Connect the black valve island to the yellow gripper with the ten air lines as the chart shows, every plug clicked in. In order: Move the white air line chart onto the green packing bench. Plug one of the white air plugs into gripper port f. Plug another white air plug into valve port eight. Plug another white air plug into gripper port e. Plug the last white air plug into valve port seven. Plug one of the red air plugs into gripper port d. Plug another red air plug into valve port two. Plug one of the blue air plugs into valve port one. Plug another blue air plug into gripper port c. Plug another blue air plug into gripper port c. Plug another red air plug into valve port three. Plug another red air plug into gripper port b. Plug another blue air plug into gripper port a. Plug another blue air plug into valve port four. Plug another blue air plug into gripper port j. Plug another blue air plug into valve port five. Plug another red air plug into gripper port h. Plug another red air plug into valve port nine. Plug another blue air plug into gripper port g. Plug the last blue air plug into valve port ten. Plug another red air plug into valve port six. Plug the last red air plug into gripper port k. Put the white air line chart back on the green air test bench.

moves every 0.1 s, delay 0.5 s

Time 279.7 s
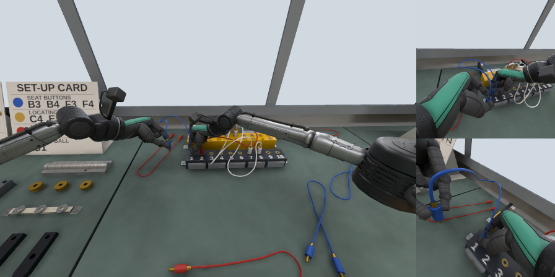C535 R482593360466593486455498589000t517537624i516559626m507545563r490543556l478542551e576547293 L465572345569572502503500400004t516469624i517444626m507455563r490457556l478458551e379550254

hold
Rt502531485i506468483
Rt500516493i503483492m500498503r500500503l500499501
R500502501t498497499i500501498m500499508r500497505l500499504
Rt498490500i499508500m500499509r500498505l501498505
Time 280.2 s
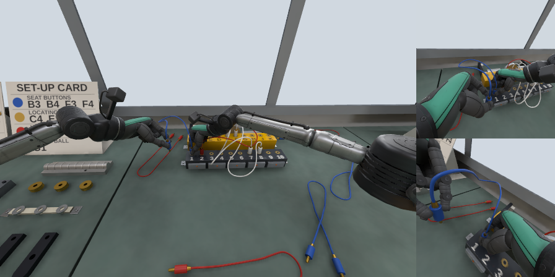C535 R482593360467593485455498589000t517537624i516559626m507545563r490543556l478542551e576546293 L465572345569572502503500400004t516469624i517444626m507455563r490457556l478458551e379550254

Rt498489501i499509501r500499503l500499504
Rt498491501i499508501r500500502
Rt499497500i499502500m499500502r500500502l500500502
Rr500500502
Rt500501500i500499500r500500502
R499499501r500500502l501500501
R499498501r500500502 L503499503
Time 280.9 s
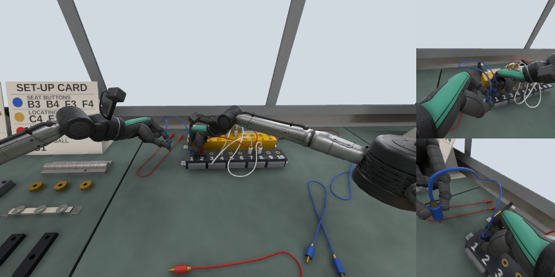C535 R482594360467593485455499589013t515527624i515567625m507544573r490541562l478540556e576546292 L465572345569572502503499400004t516469624i517444626m507455563r490457556l478458551e379550254

R500495501 L508498510
R504487502l500499501 L516498521
R509477504 L526497532501500501500t503484495
R517469509499502502500 L533495541
R527466516498505505500 L536494546501499501500
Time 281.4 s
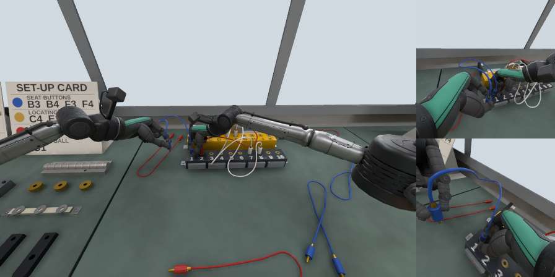C535 R482594360467593485455499589015t515526624i515568625m506543574r490540565l479540558e576546293 L465572345569572502503500400004t516469624i517444626m507455563r490457556l478458551e379550254

R538468524497508507500 L537497548501499501500
R544474530495511510500e514496495 L538500548501499501500e550495537
R547482535495513513500e512500495 L536506545502499501500e551495532
R549489537496515514500 L533513541502499501500e551498525
R548496536496515513500 L526521532
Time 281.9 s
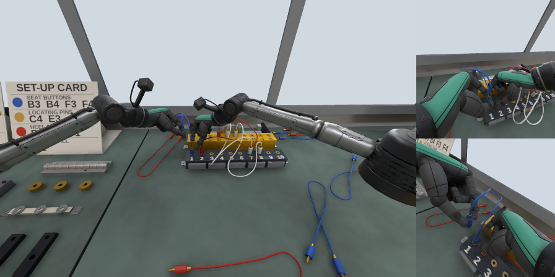C535 R487583363465592485457498590015t515526624i515568625m506543574r490540566l478539559e578543292 L477571361569573502503500400004t517469624i517444626m507455563r490457556l478458551e389552268

R546499534497514513500 L517525521
R537501528498512511500 L508525511
R526501520498509508500 L503519504
R514500511499505504500 L500511501t502486496i501513495
R506500504 Lt502491498i500508497
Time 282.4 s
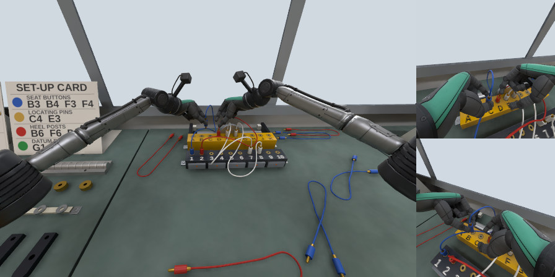C535 R510572381443581489479499598015t515526624i515568625m506543574r490540566l478539559e584542289 L496574384567574502502501400004t517469624i517444626m507455563r490457556l478458551e416551286

Lt501493498i500506498
L500500499m500500501l500500501
Lt499492498r499500501
Lm500501501
hold
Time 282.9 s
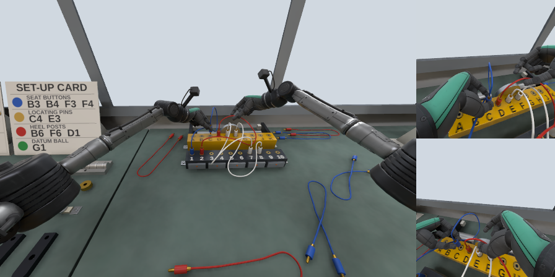C535 R525572393430572496495501600015t515526624i515568625m506543574r490540566l478539559e583546290 L499584389567574504503502400005t518469624i516444626m507455563r490457556l478458551e426555288

hold
L500501500504500502500
L500503499507500503500
L500505498506500502500t498492498i501508497l501501500
L499506499
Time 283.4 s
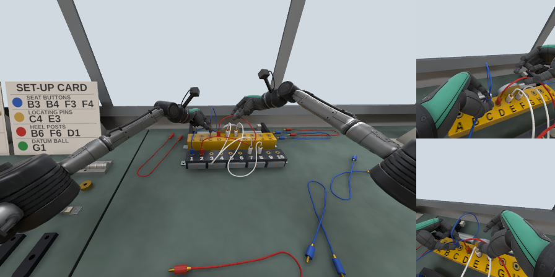C535 R525572393431572496495501600015t515526624i515568625m506543574r490540566l478539559e583546290 L499584389567574504503502400005t517469624i516443626m507455564r489457557l478458552e425555288

L500506500
L501504500
Lt500490498i502510497
Lt500489497i502511496r500500499
Lt500487497i502513496m500499499l500499499
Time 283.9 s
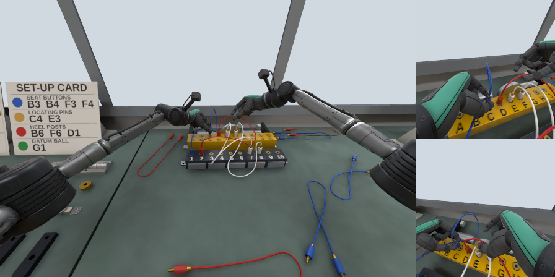C535 R525572393431572496495501600015t515526624i515568625m506543574r490540566l478539559e583546290 L499586388565575509503510401004t516469624i516444626m507456564r489457557l478459552e423556288

Lt500486496i502514495
Lt500483495i503516494
L499502500i503517493
L499500500
L500498501
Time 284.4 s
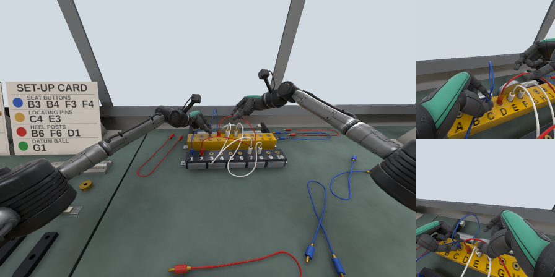C535 R525572393431572496495501600015t515526624i515568625m506543574r490540566l478539559e583546290 L499586389565575510503510401004t516469625i516444625m507455564r490457557l478459552e423557288

L500497501
L500497500t500485496i502514495
Lt500490497i501510497m500500499
Lt500491498i501508498m500501500
Li501509497
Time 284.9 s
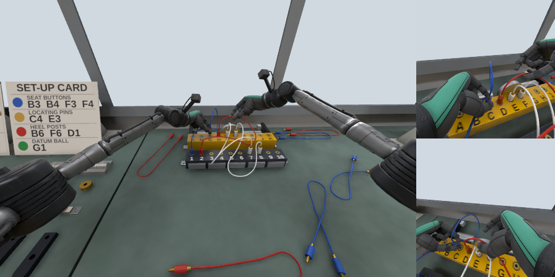C535 R525572393431572496495501600015t515526624i515568625m506543574r490540566l478539559e583546290 L499586389565575509503510401004t516469625i516444626m507455563r490457556l478458551e423556288

Li502510497m500500501r500500501l501501501
Lm500500501
hold
L500499500498500498500
L500499500494500496500
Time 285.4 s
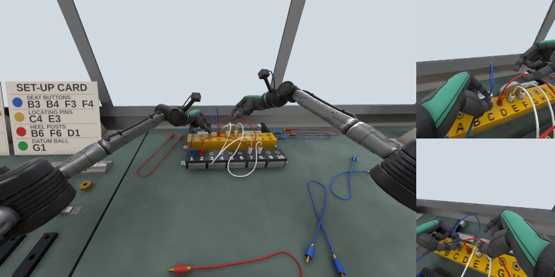C535 R525572393431572496495501600015t515526624i515568625m506543574r490540566l478539559e583546290 L499586389565575509503510401004t515469625i516443626m507455563r490457556l478458551e423556288

L501501500492500496500
L500502500494500496500
L500503500
L500504500499500499500
L500503500
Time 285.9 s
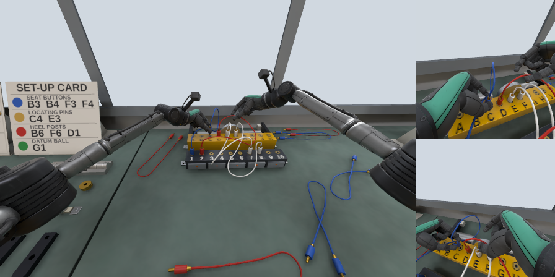C535 R525572393431572496495501600015t515526624i515568625m506543574r490540566l478539559e583546290 L499585389567574508504507400004t515469625i517444626m507455564r490457557l478459552e424556288

hold
hold
Lt501488497i501512496
Lt501487496i502513495r500500499
Lt501485496i502515495m500500499l500499499
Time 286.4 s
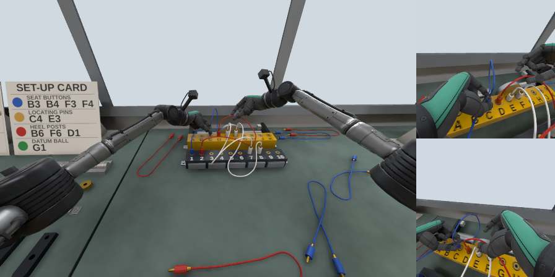C535 R525572393431572496495501600015t515526624i515568625m506543574r490540566l478539559e583546290 L499587389570571502504500400004t515469625i517444626m507455564r490457557l478459552e426557288

Lt501484495i503516494
Lt502480493i503520492
L500504500t503469487i506530484m500500501
L500507500t504465485i505534481
L500510500t504465484i504535480m500499500
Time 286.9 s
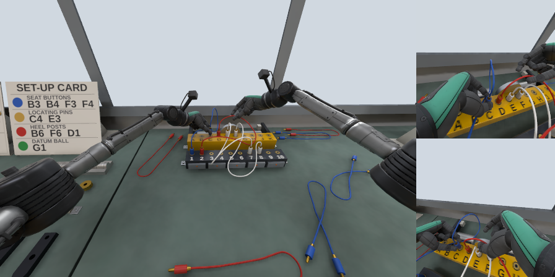C535 R525572393431572496495501600015t515526624i515568625m506543574r490540566l478539559e583546290 L499587389570571502504500400004t515469625i516444626m507455564r490457557l478459552e426557288

L499513500t504463482i506536478
L499513500m500500499
L499514499i507537478
L499514499
L499512499
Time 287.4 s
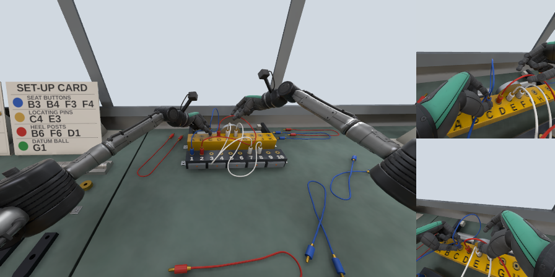C535 R525571393431572496495501600015t515526624i515568625m506543574r490540566l478539559e583546290 L499588389570571503504500400003t515468625i517445626m507455564r490457556l478458551e426557288

hold
L498510500
L498509501
L499509501
L500510501
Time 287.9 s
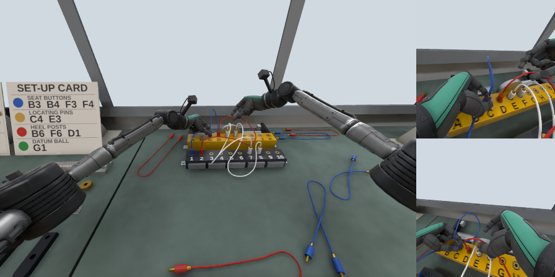C535 R525572393431572496495501600015t515526624i515568625m506543574r490540566l478539559e583546290 L499590389571571503504501400002t516467624i517445626m507455563r490457556l478458551e426559288

L500509500e500498501
L500506500e499497501
L500503500
L500502500
hold
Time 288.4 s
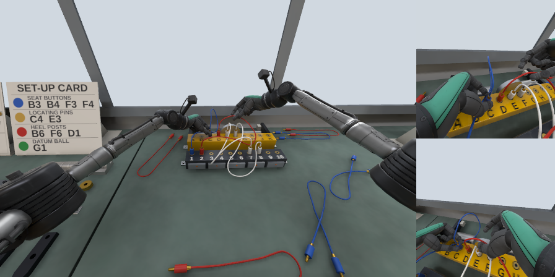C535 R525571393431572496495501600015t515526624i515568625m506543574r490540566l478539559e583546290 L499590389571571503504500400002t516467624i517445626m507455563r490457556l478458551e427559288

hold
R501498500500500497500t500499500i500501500 Lt503465485i506534481
R504495501500500493500 Lt502480492i503518491m500501504r500501502l501502502
R507489501501500488500 Lt500499498i499496498m500501506r500502507l501502506
R509486501501500483500t500499500 L500502500t499508500i498486500m500502508r500502506l501502507
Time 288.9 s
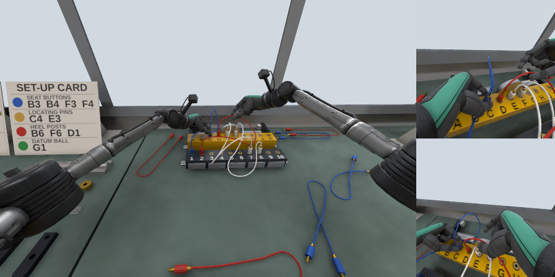C535 R525571393431572496495501600015t515526624i515568625m506543574r490540566l478539559e583546290 L499590389570571503504500400002t516467624i517445626m507455563r490457556l478458551e426557288

R510484500501500479500 L500498500t498509500i496484499m499501507
R509484499501499478500 L498493500t498509501i496487500m499500505r500500502l500501503
R504485497502496479500 L495482499t499503500i498496500m500500502r500500502
R496488495502493480500e488480503 L491473499500500502500i499501500m500499501r500500502
R487492492502489482500 L487466499500500506500t500498500i500502500r500500502
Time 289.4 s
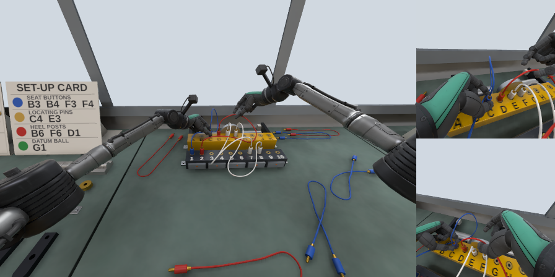C535 R528568393443582497495500600016t515525624i515569625m506543574r490540566l478539559e583540290 L499590389570571502504499400006t516470624i518440625m507457569r490459562l479460556e426558288

R481494490503486483500 L484463499499501512500
R478497488504484484500 L484462499499501519500m500500501
R477498487504484485500 L485465497500500523500
R476499487505484485500 L483471491500500522500
R474499486506484485500 L480476482500500517500e485476496
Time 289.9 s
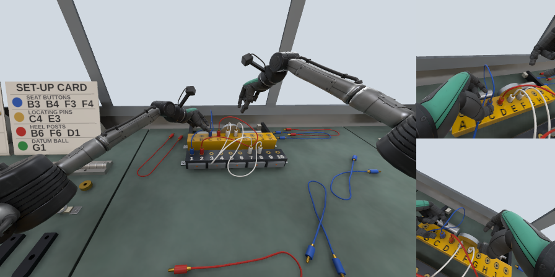C535 R530562392475597497488500599017t515524624i515569625m506543574r490540566l478539559e579531292 L496582388568573502504500400019t514477624i515429625m506457573r490460565l478461559e424555288

R473500485507484486500 L476484469e464488488
R473500485508484486500 L473491457500500500500e448500479
R474501485508484487500 L471497450499500495500e443508471
R474502485509484488500 L471499447499501493500e444510465
R476503485510484488500e501495499 L472500446499501492500e448510459
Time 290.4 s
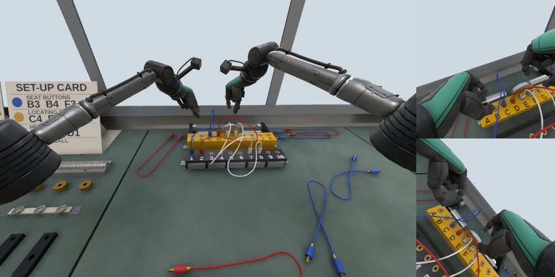C535 R519561386504600502459499591017t515524624i515569625m506543574r490540566l478539559e574527293 L486565386540592502504501400017t515475624i515430625m506457574r490460566l479461559e423539290

R477504484510484488500e501495499 L472502445499501492500e453509455
R478502485511484490500e502496498 L472501445499501492500e457506450
R480505486512484490500 L472503445499501492500e461504445
R483504488513484491500 L472502446499501491500e466500440
R485505489513484492500 L472504446499501491500e472496435
